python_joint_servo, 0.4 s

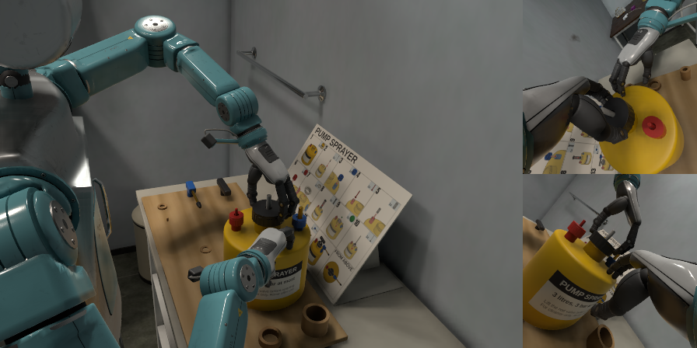R joints 24 39 -46 129 9 -42 33, 448 -55 151, 43 34 -83, 66 52 55, 70, tips 15 5 125, 24 89 125, 6 90 125. L joints 115 32 -116 109 90 -35 18, 469 42 216, 0 0 -100, -49 87 0, 63, tips 15 -9 125, 23 -87 126, 6 -87 126. Torso joints 326. Base. Camera 143 -644 696, 36 81 -47, 92 -39 5
right.servo_j([0.422, 0.685, -0.811, 2.249, 0.166, -0.740, 0.571])
right.gripper.move(0.070)
right.move_thumb(0.015, 0.005, 0.125)
right.move_index(0.024, 0.089, 0.125)
right.move_middle(0.006, 0.090, 0.125)
left.servo_j([2.009, 0.563, -2.026, 1.895, 1.564, -0.605, 0.306])
left.gripper.move(0.063)
left.move_thumb(0.015, -0.009, 0.125)
left.move_index(0.023, -0.087, 0.126)
left.move_middle(0.006, -0.087, 0.126)
torso.move(0.326)
base.move(0.000, 0.000, 0.000)

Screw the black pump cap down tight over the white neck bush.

right.servo_j([0.432, 0.683, -0.823, 2.230, 0.185, -0.757, 0.567])
right.gripper.move(0.055)
right.move_thumb(0.015, 0.004, 0.125)
right.move_index(0.023, 0.089, 0.125)
right.move_middle(0.006, 0.077, 0.125)
left.servo_j([1.728, 0.544, -1.685, 1.603, 2.017, -0.960, -0.728])
left.gripper.move(0.048)
left.move_thumb(0.016, -0.029, 0.123)
left.move_index(0.023, -0.076, 0.125)
left.move_middle(0.006, -0.076, 0.124)
